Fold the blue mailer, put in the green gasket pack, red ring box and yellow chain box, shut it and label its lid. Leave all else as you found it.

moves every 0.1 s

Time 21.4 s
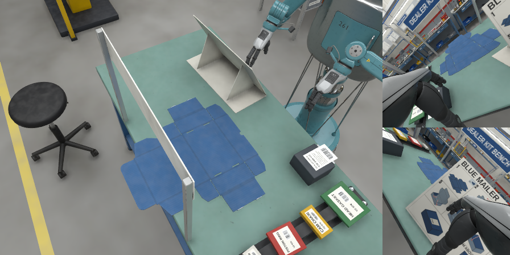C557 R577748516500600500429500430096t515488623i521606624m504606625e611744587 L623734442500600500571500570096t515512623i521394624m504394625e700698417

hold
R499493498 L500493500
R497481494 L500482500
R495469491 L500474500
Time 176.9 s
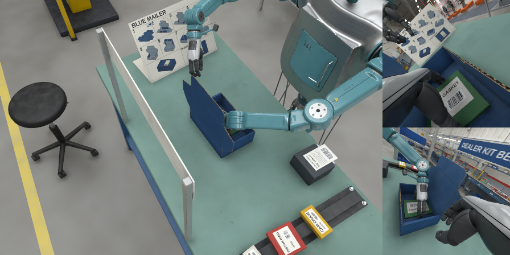C557 R507739485522596484466492406026t515526625i521567625m504567625e544698574 L531781440499600502553502415096t515519619i522389621m505389623e607709404

Lt499506496m500493495
Lt498503498i499495497
Lt500500499
hold
Lt501500500
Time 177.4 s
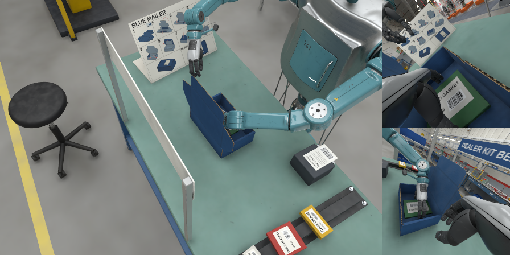C557 R507738485522596484466492406026t515526625i521567625m504567625e544698574 L531781440499600502553502415096t515524616i521383617m505382618e607709404

hold
hold
L500482501499500499500t500498501e499486490
L501463501t500493503i500504502m500502501e499475481
L502453498499500499500t500499501i500501501
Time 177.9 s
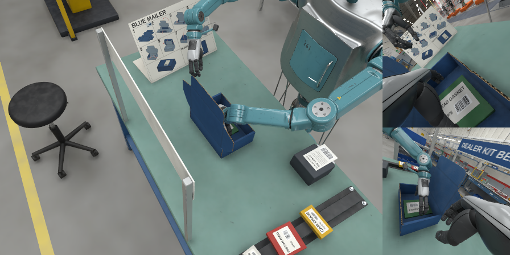C557 R507738485522596484466492406026t515526625i521567625m504567625e544698574 L531771440500600501553501415096t515520618i521384618m505383618e607704400

L507454495499500499500t500496502i500502501
L520460483t500487504i500508503m500504501
L534467471t500499500i500501500m499500500
L542475461500498499500t500495502i500504502m500502501e540481454
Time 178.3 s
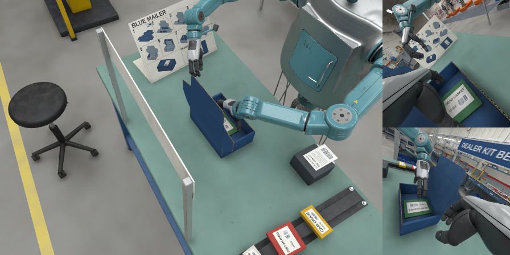C557 R507739485522596484466492406026t515526625i521567625m504567625e544698574 L542755431500600499553500415096t515514620i521388619m504385619e614694385

L543481457501494499500t500509497i500495498m500498500e545483458
L541489454501489500500e550487463
L539495450500485500500i500496499
L539499449500483499500t500503499
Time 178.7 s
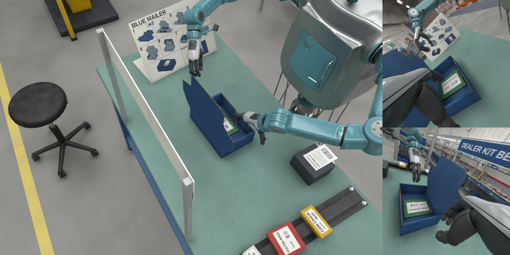C557 R507738485522596484466492406026t515526625i521567625m504567625e544698574 L559750411499600500567500426096t515521618i521384618m504384619e636688369

L538500449501482499500
L535500447501481500500
L531500445500480500500e550490490
L523501442500478500500
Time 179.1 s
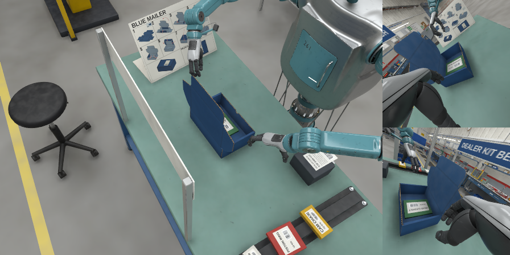C557 R507739485522596484466492406026t515526625i521567625m504567625e544698574 L573750388499600500586501449096t515522618i521384618m504384619e659685362

L514501439500475500500
L508501438500473500500
L505501437499472500500
L504501437499472500500
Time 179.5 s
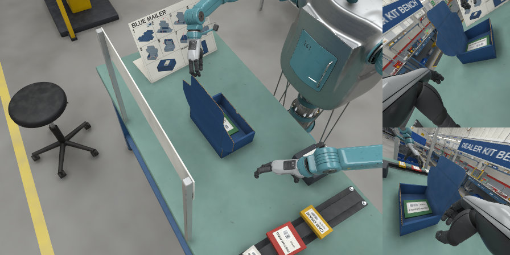C557 R507738485522596484466492406026t515526625i521567625m504567625e544698574 L576751361499600500599501486096t515522618i521384618m504384619e668684361

L504501437500473500500
L505502437500473501500e500497500
L505504438499473501500
L507511442499477500500
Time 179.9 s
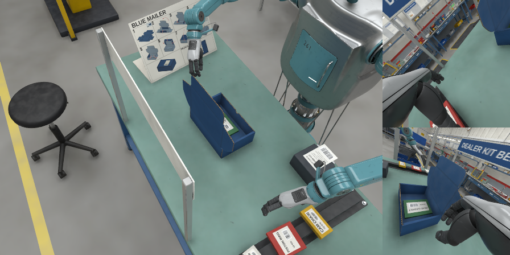C557 R507738485522596484466492406026t515526625i521567625m504567625e544698574 L578752335498600500597502526096t515522618i521384618m504384619e668684361

L508521450499482500500
L509529460499487500500
L508531470499491500500
L505521483
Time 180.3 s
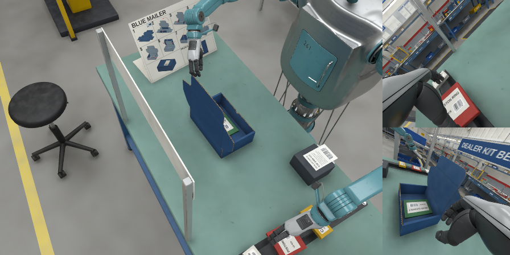C557 R507739485522596484466492406026t515526625i521567625m504567625e544698574 L582763319499600500591501542096t515522618i521384618m504384619e663689362

hold
L500501500499500500500
hold
hold
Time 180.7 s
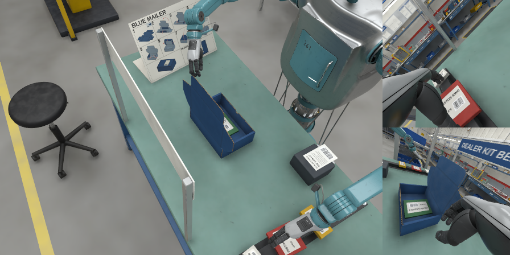C557 R507738485522596484466492406026t515526625i521567625m504567625e544698574 L582764318499600499591502542096t515522618i521384618m504384619e662690363

L499508500
L499516499
L500519498
L501518498
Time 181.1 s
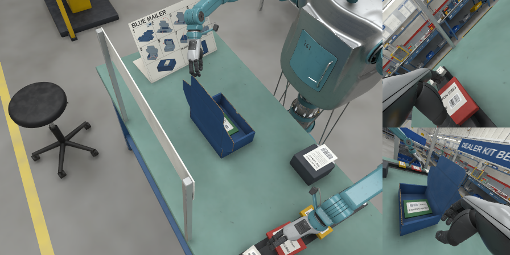C557 R507739485522596484466492406026t515526625i521567625m504567625e544698574 L582770318499600499591502542096t515522618i521384618m504384619e660693363

L500511499
hold
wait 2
Lt500495503i500507504m500504503
hold
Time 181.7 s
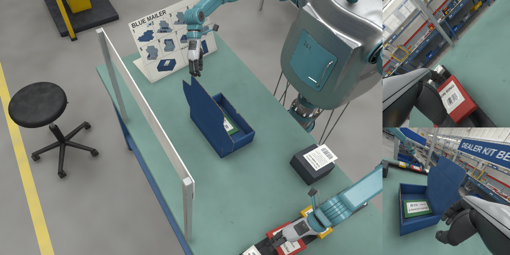C557 R507738485522596484466492406026t515526625i521567625m504567625e544698574 L582772318499600499591502542096t515521618i521385619m504384620e659695364

Li500507504m500505503
Lt500494503i500506503m500505503
Lt500495503i500506503m500505503
Lt500495502i500506502m500505502
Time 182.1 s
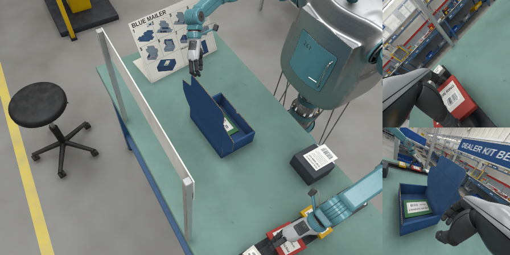C557 R507739485522596484466492406026t515526625i521567625m504567625e544698574 L582772318499600499591502542096t515515622i521393624m504390624e659695364

Lt500494502i500501500m500505501
Lt500494502m500505501
Lt500499501
Lm500506500
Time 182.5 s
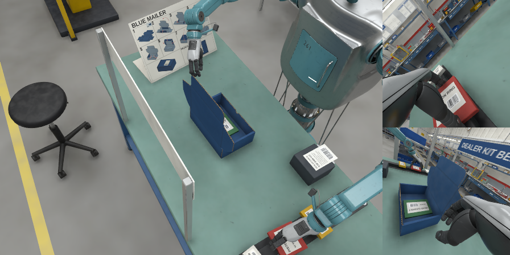C557 R507738485522596484466492406026t515526625i521567625m504567625e544698574 L582772318499600499591502542096t515512623i521397625m504396625e659695364

hold
Lt501499500m500505500
Lt500492503i500502501m500500501
Lt500483505i500507502m500502501
Lt500476506i500511503m500506501
L500501500t500477505i500513503m500508500
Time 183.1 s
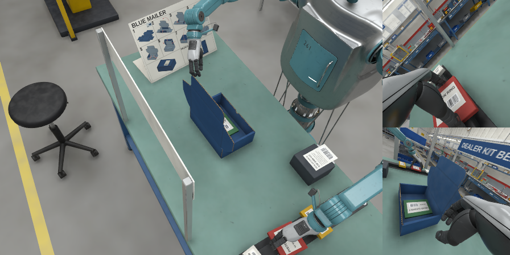C557 R507739485522596484466492406026t515526625i521567625m504567625e544698574 L582772318499600499591502542096t515510623i521399626m504399625e659695364

Li500514503m500509500
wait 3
L500490500
L499478502500502501500
L497468507500510501500e510484496
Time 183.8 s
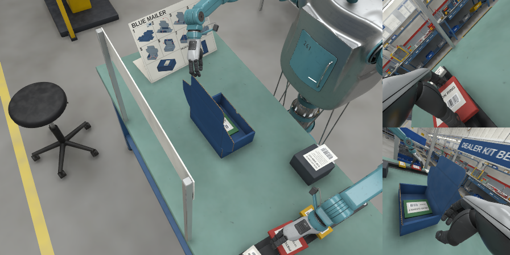C557 R507739484522596484466492406026t515526625i521567625m504567625e544698574 L582768318499600499591502541096t515510623i521399626m504399625e661692363

L495466515500519500500
L493468521500525500500
L491473528500529500500
L490481539501530500500
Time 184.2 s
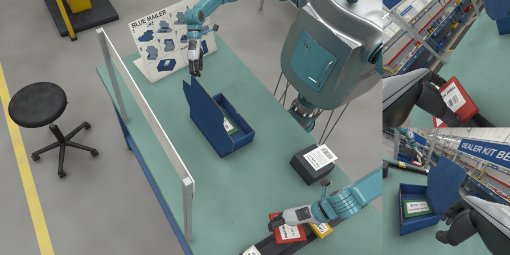C557 R507738485522596484466492406026t515526625i521567625m504567625e544698574 L580756325498600499599502514096t515510623i521399626m504399625e663688362

L490488549501529500500
L490495557501528500500
L491499561500527500500e498499500
L490500563500527500500e493499500
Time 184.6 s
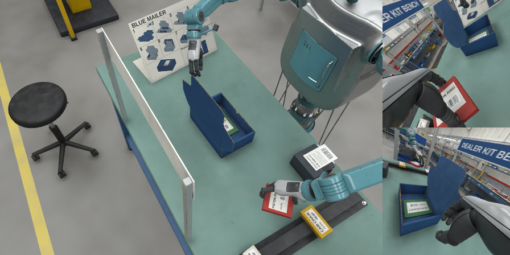C557 R507738485522596484466492406026t515526625i521567625m504567625e544698574 L575752350498600500595502468096t515510623i521399626m504399625e663688362

L490500563501526500500e489502501
L489500563501525500500e484504502
L487500563501523500500e479504503
L482502561501518500500e473504504
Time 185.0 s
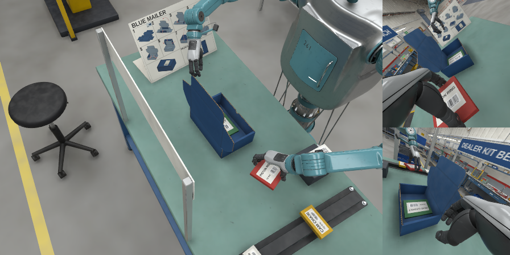C557 R507738485522596484466492406026t515526625i521567625m504567625e544698574 L571752377498600501576502436096t515510623i521399626m504399625e657689363

L477503558501512499500
L473504556500507500500
L471504556500503500500
L469505554500502500500
